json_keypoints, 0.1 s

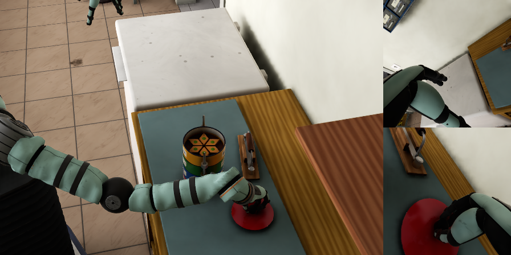R 573 -624 40, 0 1 -100, 99 -13 0, 16, tips 14 26 104, 19 55 105, 3 54 103. L 459 -67 427, 0 0 -100, -100 0 0, 81, tips 13 10 103, 18 -89 104, 3 -90 105. Base. Camera -45 -1180 1141, 42 58 -69, 81 -59 0
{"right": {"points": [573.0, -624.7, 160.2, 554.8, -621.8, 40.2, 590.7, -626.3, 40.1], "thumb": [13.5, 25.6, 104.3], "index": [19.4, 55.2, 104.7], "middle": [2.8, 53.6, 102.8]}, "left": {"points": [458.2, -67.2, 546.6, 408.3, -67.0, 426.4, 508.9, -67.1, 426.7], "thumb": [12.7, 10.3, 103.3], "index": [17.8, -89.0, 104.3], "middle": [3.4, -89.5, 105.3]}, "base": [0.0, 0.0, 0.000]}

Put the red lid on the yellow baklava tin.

{"right": {"points": [573.0, -624.8, 160.1, 562.1, -622.8, 40.2, 583.5, -625.5, 40.1], "thumb": [13.2, 37.0, 101.2], "index": [19.0, 49.4, 102.8], "middle": [3.3, 48.6, 100.5]}, "left": {"points": [458.3, -67.1, 546.5, 408.3, -67.0, 426.4, 508.9, -67.1, 426.7]}, "base": [0.1, 0.0, 0.000]}
